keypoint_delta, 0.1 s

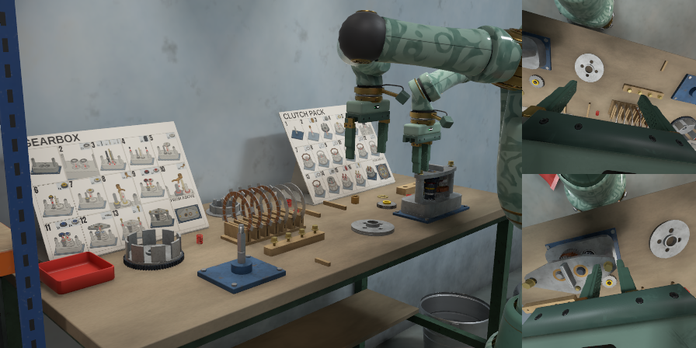R 431 325 1529, 1 100 -1, -75 0 -67, 28. L 251 248 1361, -1 100 0, -74 0 -67, 110. Base. Camera 466, 0 22 98, 100 0 0

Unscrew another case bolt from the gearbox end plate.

R501501501478501480520501517 L500500500 B500500500
